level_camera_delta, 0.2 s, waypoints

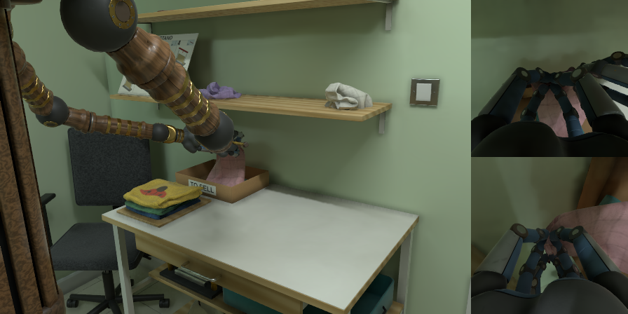R -22 433 1690, 36 36 86, -80 59 9, 6, tips 0 -13 175, 10 1 173, 1 12 174, -10 -3 173. L -90 430 1743, 85 28 44, 47 -76 -44, 4, tips 0 12 174, 11 3 173, -2 -12 175, -12 -1 175. Base. Camera 617, -1 28 96, 100 4 0

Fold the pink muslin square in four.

R492500488498500501494t500514491i477499484m499477484r522503485 L491499490500500499496t500486491i478497485m501524483r525501482 B500500500
